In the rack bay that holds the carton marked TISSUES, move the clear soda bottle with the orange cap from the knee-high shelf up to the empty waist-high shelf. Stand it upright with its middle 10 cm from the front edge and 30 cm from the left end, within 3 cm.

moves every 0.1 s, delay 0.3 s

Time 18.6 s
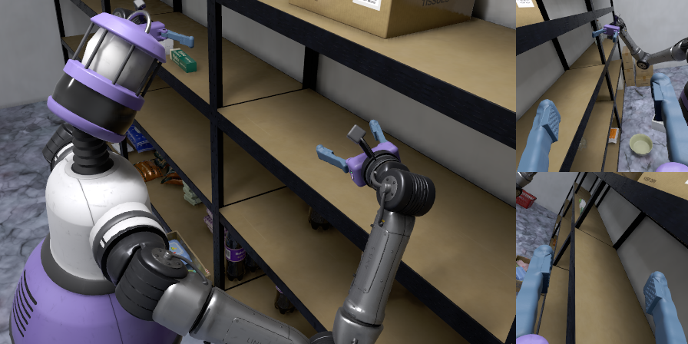C531 R548619478472507596590466529100e537685397 L452610581569507428428498431100e387679602

hold
R500502500 L500502500
R500507500e500507500 L500507500e500507500
R500514500e500514500 L500514500e500514500
R500520500e500519500 L500520500e500519500
R500524500e499523499 L500524500e500523499
R500525500e498524499 L500525500e500525499
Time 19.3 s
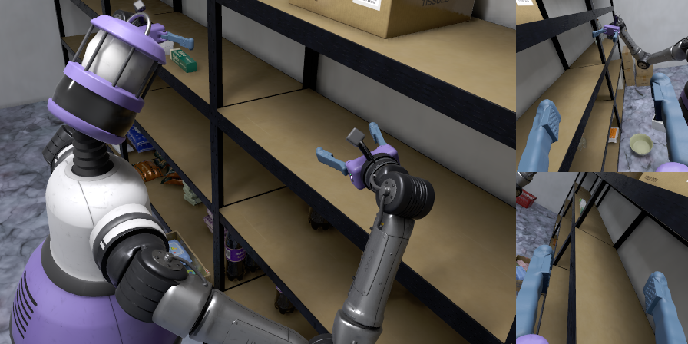C531 R548620478472507596590466529100e537686397 L452611581569507428428498431100e387680602

R500522500e499522500 L500522500e500522499
R500519500e500519500 L500519500e500519500
R500519500e501518500 L500519500e500518500
R501519500e501519500 L500519500e500519500
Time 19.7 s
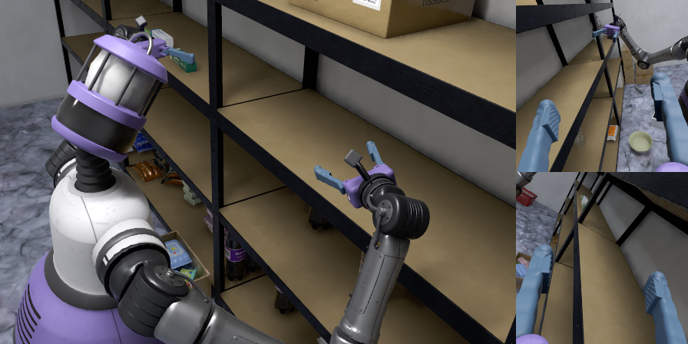C531 R548631478472507596590466529100e536696397 L452622581569507428428497431100e386690602

R500519500e501520500 L500519500e500519500
R500521500e500521500 L500520500e500520500
R500520500e500520500 L500520500e500520500
R500518500e501519501 L500519500e500519500
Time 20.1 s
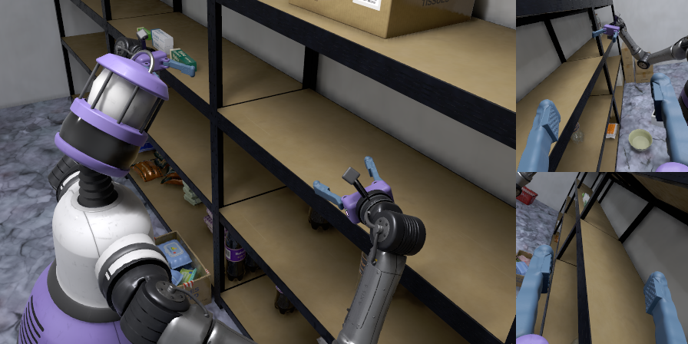C531 R548640478472507596590466529100e536705397 L452631581569507428428498431100e386699601

R500519500e501519500 L500519500e500519500
R500519500e501519500 L500519500e500519501
R500515500e502517502 L500515500e501516502
R500508500e502510502 L500508500e501509502
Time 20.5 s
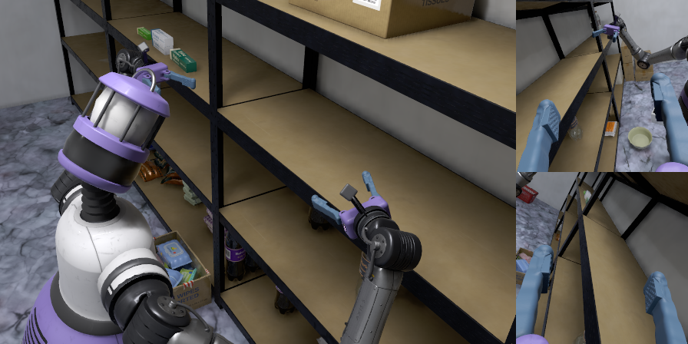C531 R548649478472507596590466529100e536714397 L452640581569507428428498431100e386708602

hold
hold
L500501500
hold
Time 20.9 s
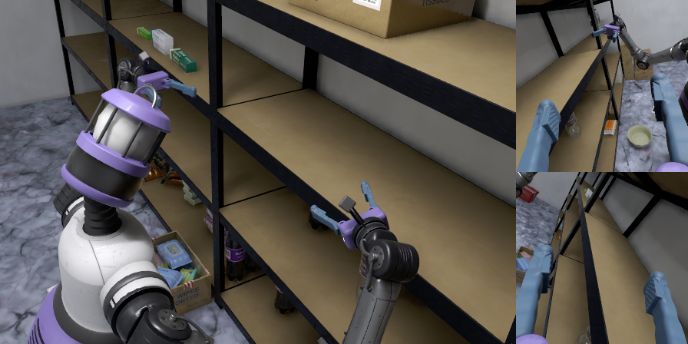C531 R548654478472507596590466529100e537721397 L452645581569507428428497431100e387714602

R500501500
L501505499
L505515497500499500500
L510527495501498500500
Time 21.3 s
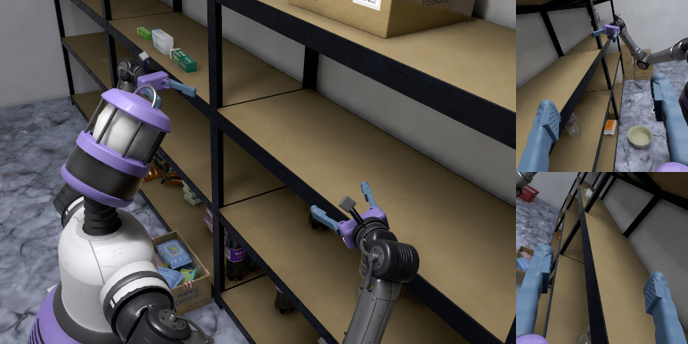C531 R548654478472507596590466529100e537721397 L452645581569507428428498431100e387714602

L514538494501497500500
L518544493501497500500
L521547492502496501500
L524548491502495501500
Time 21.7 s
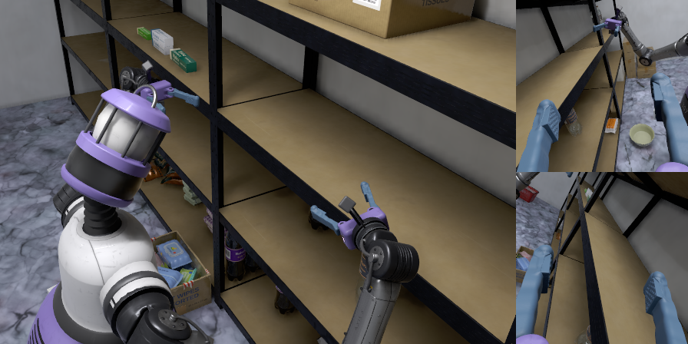C531 R548654478472507596590466529100e537721397 L455653579571507430429498429100e386720600

L526548491502494501500
L527547492502494501500
L528546492502494502500
L530544492502493502500e499523479
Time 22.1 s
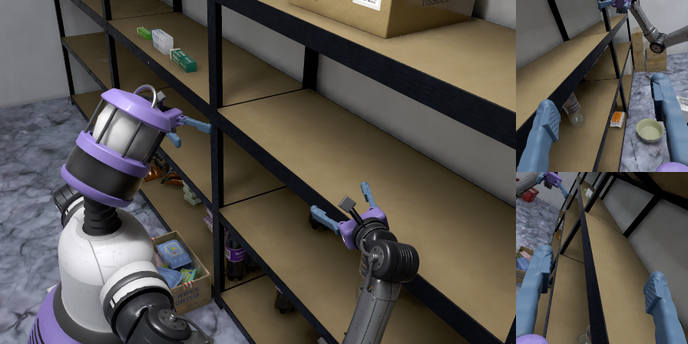C531 R548654478472507596590466529100e537721397 L465674575575509435434499424100e386735592

L531544492502492502500
L532543492502492502500
L533542491502492502500
L535541491502491502500
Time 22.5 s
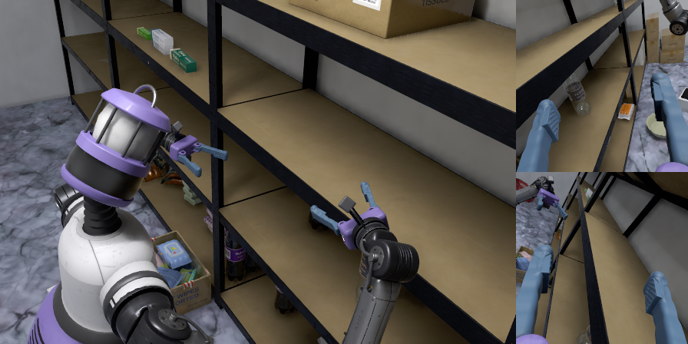C531 R548654478472507596590466529100e537721397 L478694572581512443442500418100e385746583

L535540491501491502500
L536540491501491502500e511516481
L537539491501490502500e515515480
L538537491501490503500e517513481
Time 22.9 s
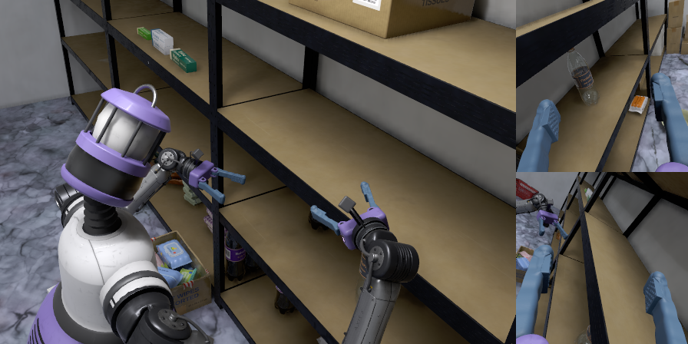C531 R548654478472507596590466529100e537721397 L493712568587516454453501412100e385754575

L539536491501490503500e520512480
L541535491501491502500e523512478
L542534490501491502500e526511476
L543532489501491503500e530510474
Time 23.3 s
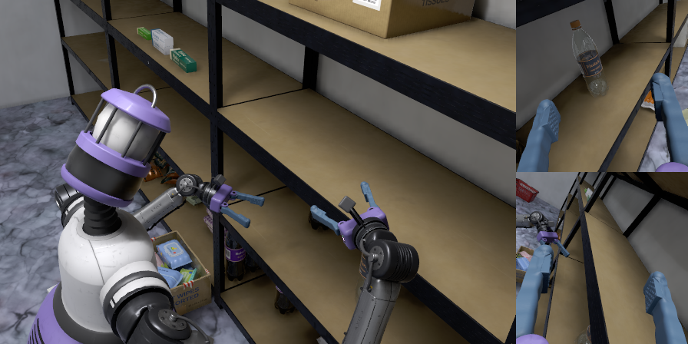C531 R548654478472507596590466529100e537721397 L509729564592520466466501406100e391760566

L544529488500491503500
L545527488500491502500
L547523489500491502500
L549518489500492502500
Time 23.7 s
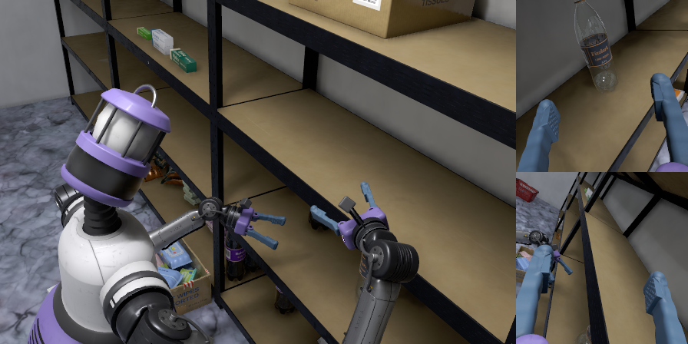C531 R548654478472507596590466529100e537721397 L528744559595523479478501402100e403765556

L551511488500492502500
L551503489499493502500
L549493490499495502500e545481488
L542487494e538479501
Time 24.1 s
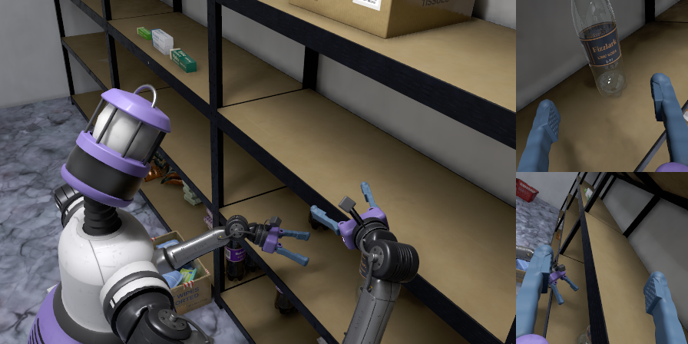C531 R548654478472507596590466529100e537721397 L548753554596525490490501401100e419766544

L530485497e528482504
L518488500499499500500e518488502
L508494501e508494500
Le502498500
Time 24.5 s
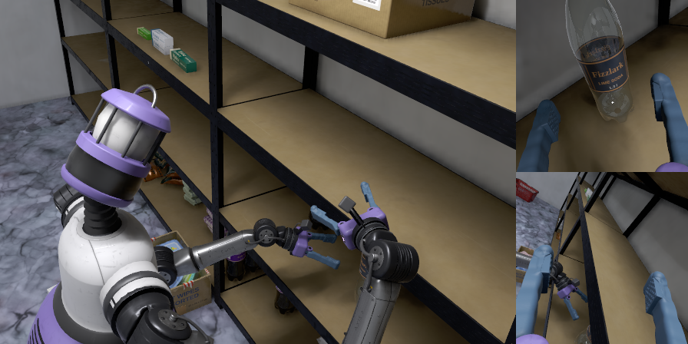C531 R548654478472507596590466529100e537721397 L568750551596527496495501400100e438758539

L500500501
hold
L504501500
L511502498e508494503
L519503496e513488509
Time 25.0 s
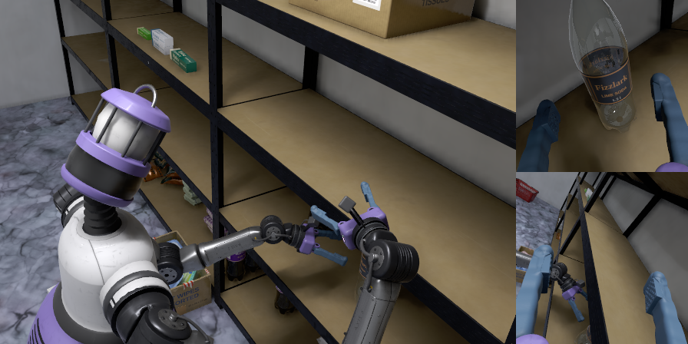C531 R548654478472507596590466529100e537721397 L571748550596527496496500400100e442755540

L525506497e518482511
L529508499500501500500e523478506
L531509498e526475502
R500500500 L531509497e527471500
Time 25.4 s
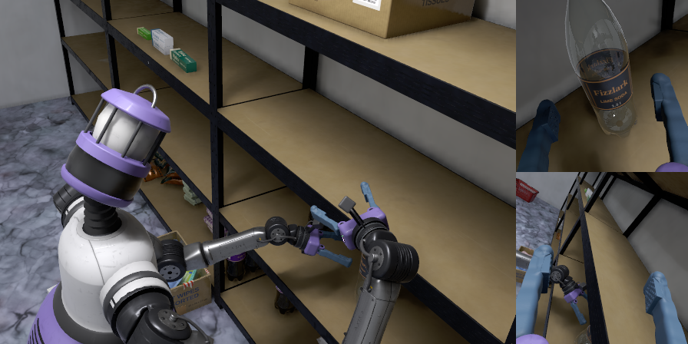C531 R548654478472507596590466529100e537721397 L576749550596527496496500400100e445752541

L529508497
L526507497
L520506498
L512503500
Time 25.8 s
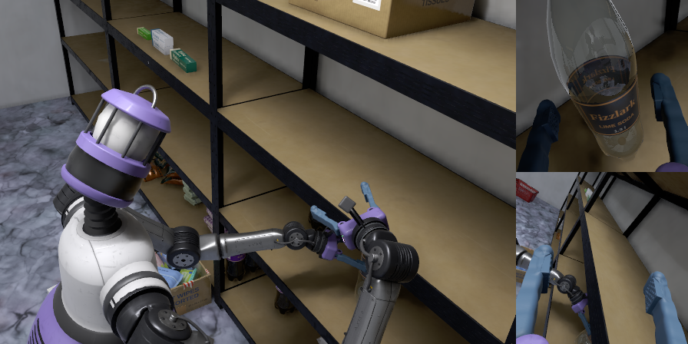C531 R548654478472507596590466529100e537721397 L589752549596527495495500400100e456741543

L505501502
hold
hold
L500500500500500501482
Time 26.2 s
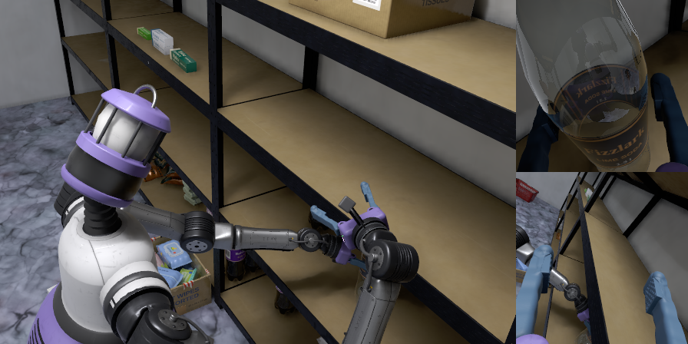C531 R548654478472507596590466529100e537721397 L598755548596527495495500400100e466728542

hold
hold
hold
L500501500
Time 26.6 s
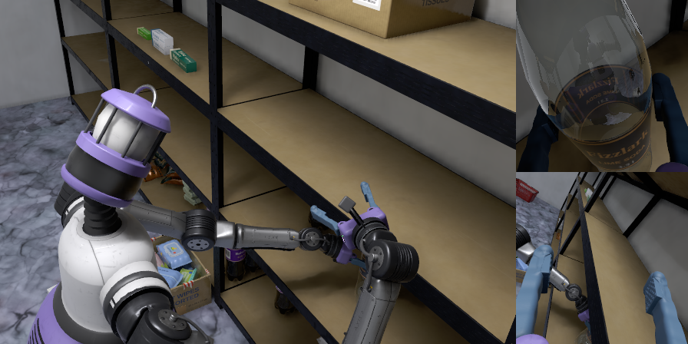C531 R548654478472507596590466529100e537721397 L598755549596528495495500400100e467726542

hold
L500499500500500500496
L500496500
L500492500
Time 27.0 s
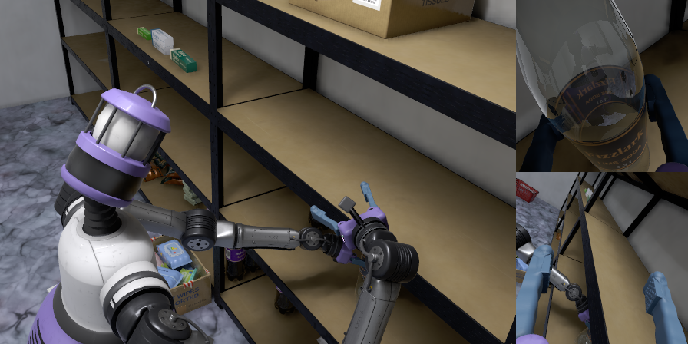C531 R548654478472507596590466529100e537721397 L598755549596528495495500400084e467726542

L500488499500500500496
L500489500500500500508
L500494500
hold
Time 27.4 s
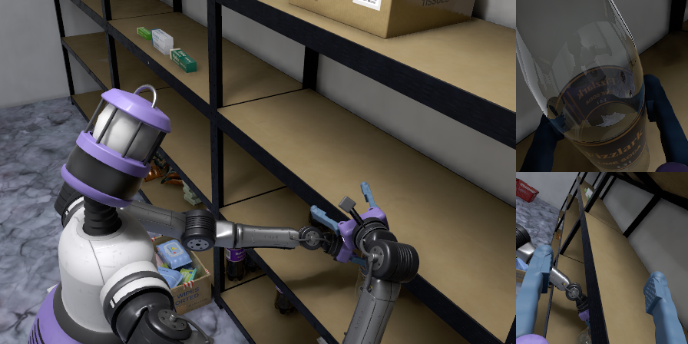C531 R548654478472507596590466529100e537721397 L598753549596528495495500400083e466727543

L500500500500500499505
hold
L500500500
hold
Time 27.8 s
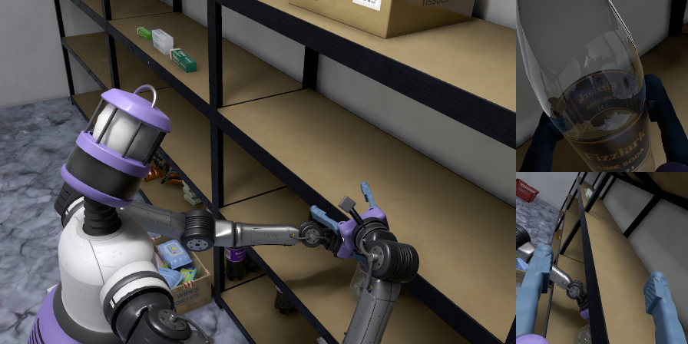C531 R548654478472507596590466529100e537721397 L598750549596528495495500400086e466728543

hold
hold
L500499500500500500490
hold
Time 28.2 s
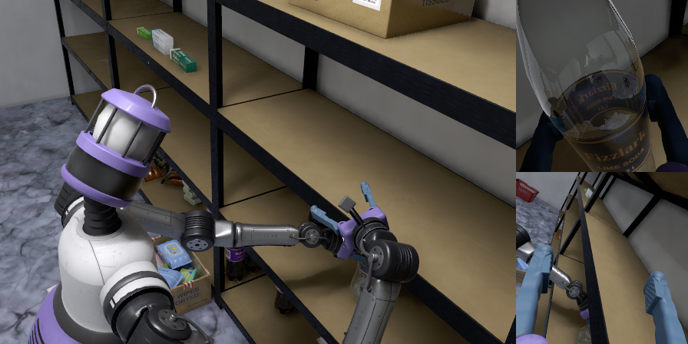C531 R548654478472507596590466529100e537721397 L598750549596527495495500400086e466728543

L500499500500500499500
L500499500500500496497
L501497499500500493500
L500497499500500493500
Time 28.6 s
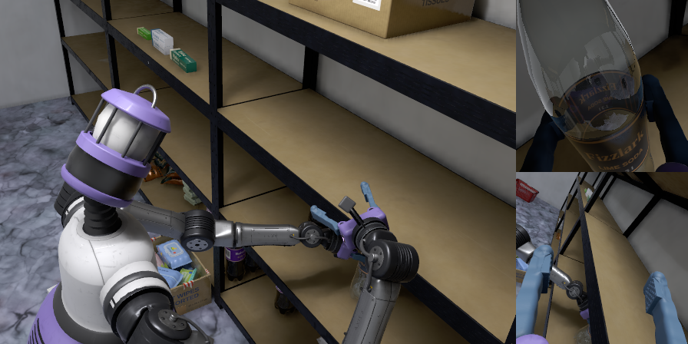C531 R548654478472507596590466529100e537721397 L598750548596527495495500400081e466728543

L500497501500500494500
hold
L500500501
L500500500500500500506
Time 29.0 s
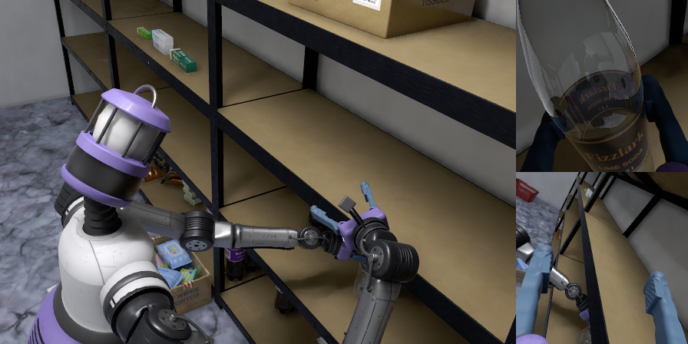C531 R548654478472507596590466529100e537721397 L598749548598519495495500400081e465729544

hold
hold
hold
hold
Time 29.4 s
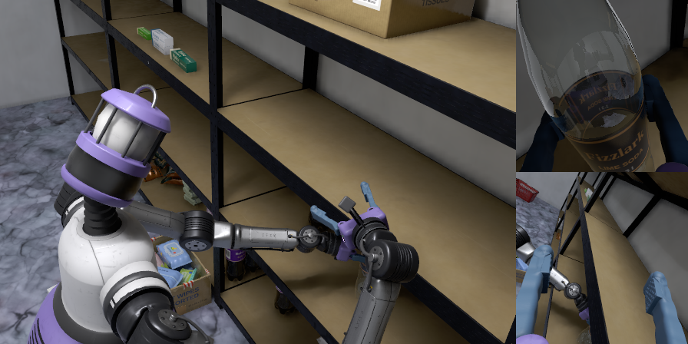C531 R548654478472507596590466529100e537721397 L598749549599517495495500400082e465729544

L494500502e492508509
L487500503e484519512
L481500505e478529506
L470499509e469540501
L458500515e460544503
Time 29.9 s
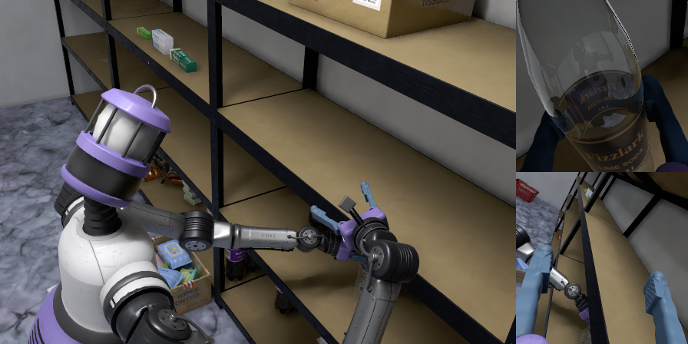C531 R548654478472507596590466529100e537721397 L597749549598517496495500400081e464730545

L451500518e455541507
L450500517
L449500516500500500500
L449499516
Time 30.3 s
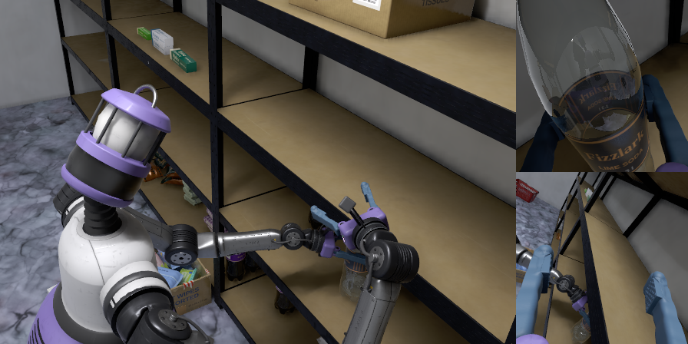C531 R548654478472507596590466529100e537721397 L584749553598517496495500400081e450746547

L449500516500499499500
L450501515
L450500516500499500500
L450500516500499500500
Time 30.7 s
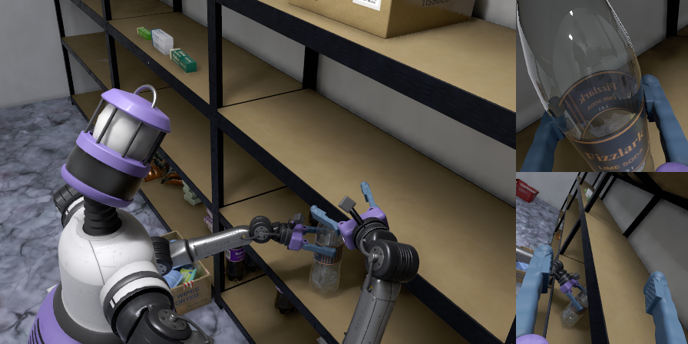C531 R548654478472507596590466529100e537721397 L562749560598517496496500400081e430759550

L450500516
L450500516500499499500
L450496517500498500500
L451491516500498500500
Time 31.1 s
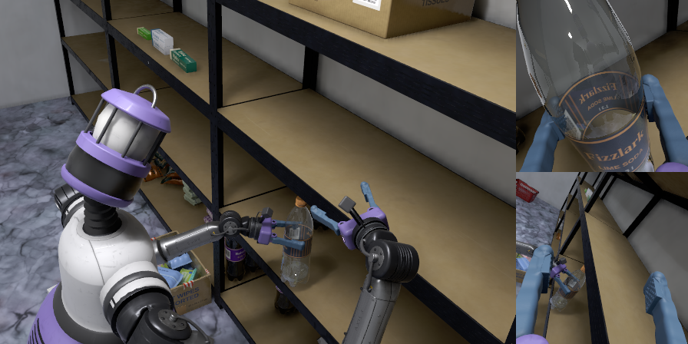C531 R548654478472507596590466529100e537721397 L539749567599517499499500400081e410765554

L454483516500498500500
L457475516500497499500e462489511
L464466514500497500500e473489511
L472458513500497500500
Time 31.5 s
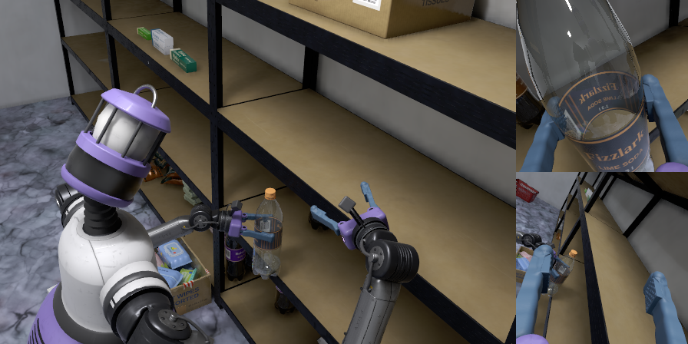C531 R548654478472507596590466529100e537721397 L517747574599517502502500400081e388764558

L480453511500496500500
L485450509500496499500
L491447507500496499500
L495446506500495500500
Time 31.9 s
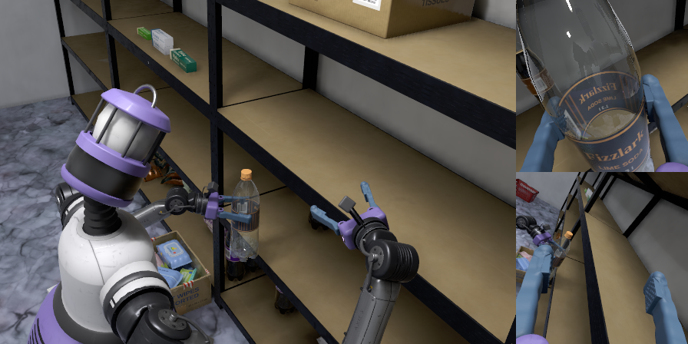C531 R548654478472507596590466529100e537721397 L502736580598517506506500400081e376760562

L497446506500495500500e530483531
L498446505500495500500e529474537
L498446505500495499500e531470535
L497446505500495499500
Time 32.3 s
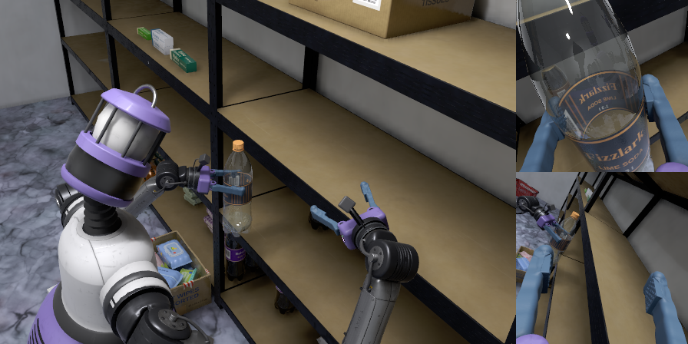C531 R548654478472507596590466529100e537721397 L495710584598517513513500401081e384757570

L497446505500495500500
L498446505500494500500
L498446505500494499500
L499446506500495499500
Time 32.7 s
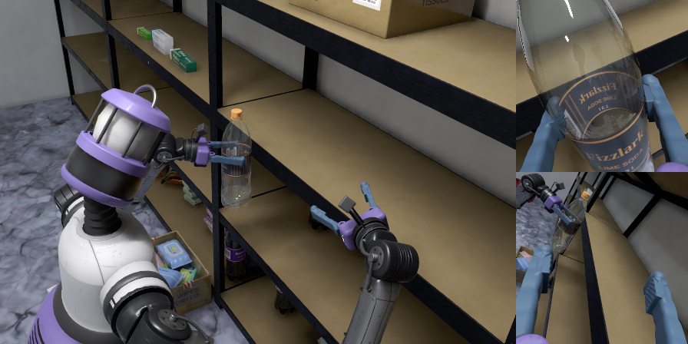C531 R548654478472507596590466529100e537721397 L494687586596517521521500402081e398744585

L503447509500496500500
L510450513501496500500e531456509
L521458519501496499500e529465502
L531469524500496499500e525474498
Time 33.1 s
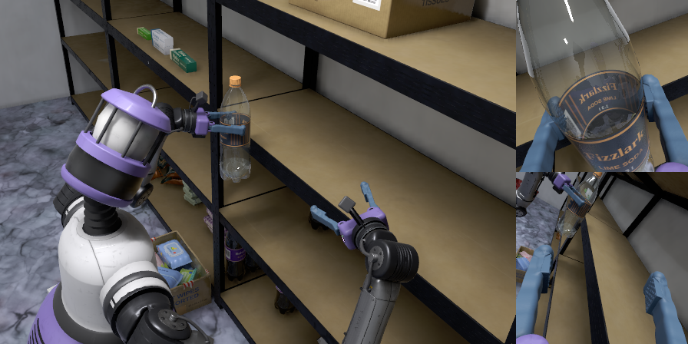C531 R548654478472507596590466529100e537721397 L493663589594517529529500404081e413725596

L538484528500497499500e521485495
L542495531501498499500
L544500532501498499500
L543500530
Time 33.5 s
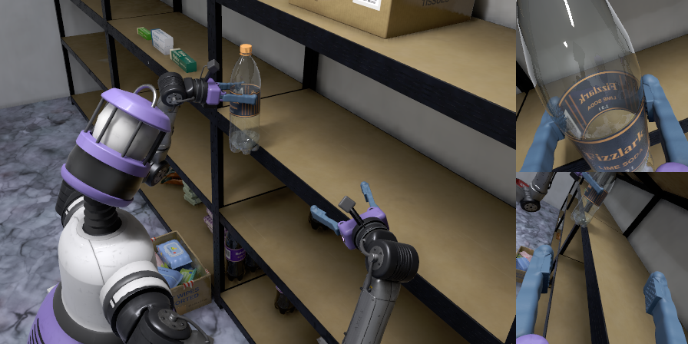C531 R548654478472507596590466529100e537721397 L502645597592517535535500406081e425709598

L539501527
L533503524
L525507517
L516510511
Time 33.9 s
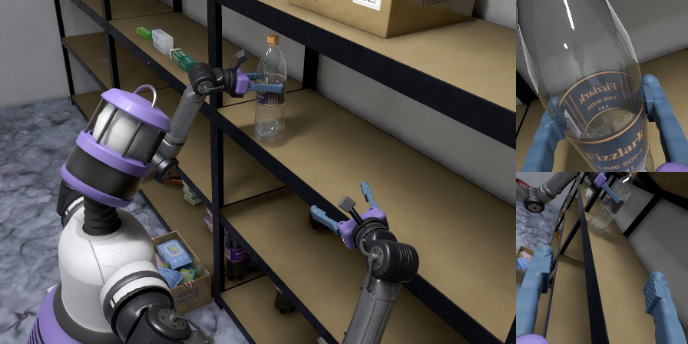C531 R548654478472507596590466529100e537721397 L520644611591517537538500407081e433705596

L508511506
L503510502
L500506500
hold
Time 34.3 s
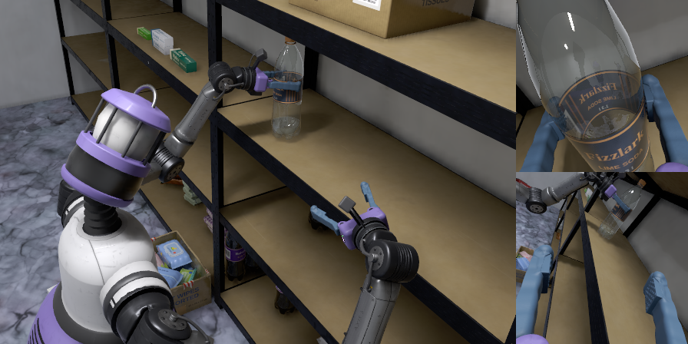C531 R548654478472507596590466529100e537721397 L532646619591517537538500407081e437703594

hold
L500501500499500501519
hold
hold
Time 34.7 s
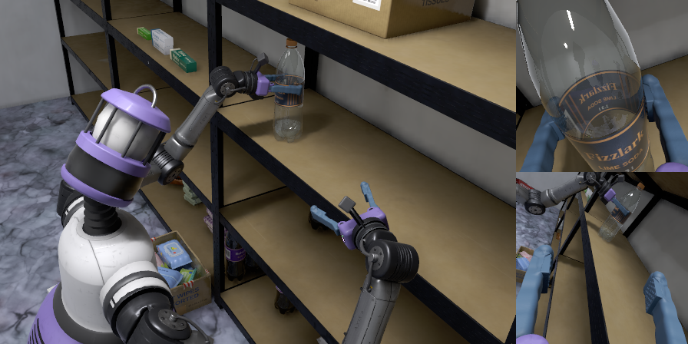C531 R548654478472507596590466529100e537721397 L532649619591516537538501407081e436705594

L500500500
hold
L495499498
L486497494
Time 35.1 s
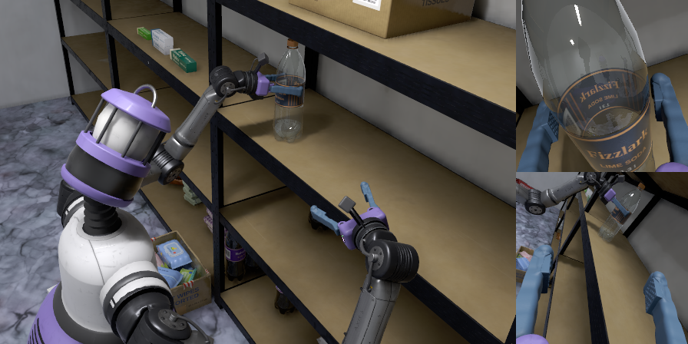C531 R548654478472507596590466529100e537721397 L532649619591517537538500407100e436705594

L476495491
L467494488e487505506
L463494486500500500500
L462493485
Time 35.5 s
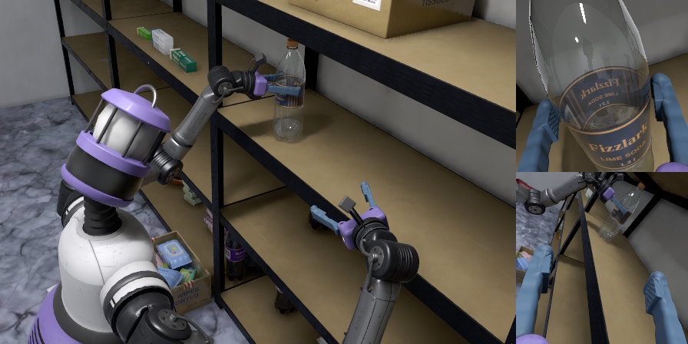C531 R548654478472507596590466529100e537721397 L530648618591517537538500407100e435706594

L462493485
L462493484
L467494487
L474495490
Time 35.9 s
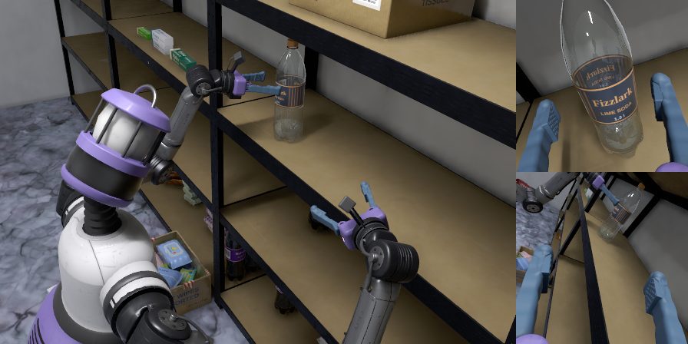C531 R548654478472507596590466529100e537721397 L514646612591516538538500408100e428708597

L484497494
hold
L499500500
hold
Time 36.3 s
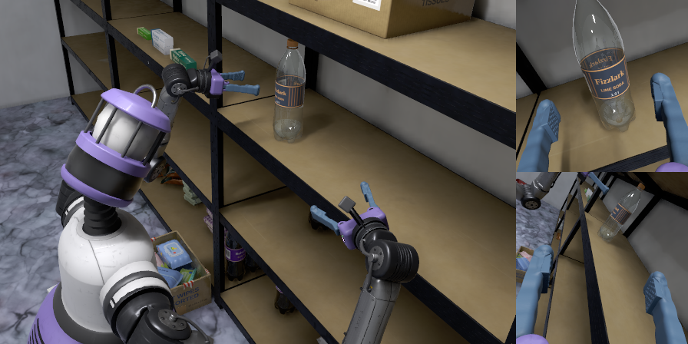C531 R548654478472507596590466529100e537721397 L500643606591516537538500407100e421707600

L500500500
hold
hold
hold
